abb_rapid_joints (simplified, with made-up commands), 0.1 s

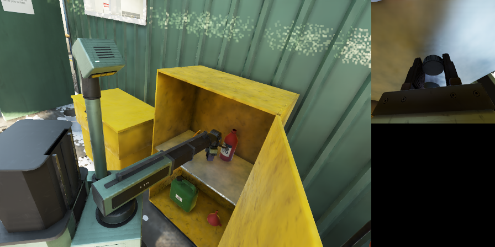R joints -36 138 138 0 -90 -140, 596 398 48, 0 0 -100, -7 -100 0, 36. Torso joints 436. Base. Camera 148 -483 809, 23 85 -48, 97 -18 14
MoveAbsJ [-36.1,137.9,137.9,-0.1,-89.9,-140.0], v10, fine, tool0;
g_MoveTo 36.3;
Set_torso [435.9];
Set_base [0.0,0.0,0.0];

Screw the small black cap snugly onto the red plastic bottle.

g_MoveTo 26.3;
Set_torso [464.2];
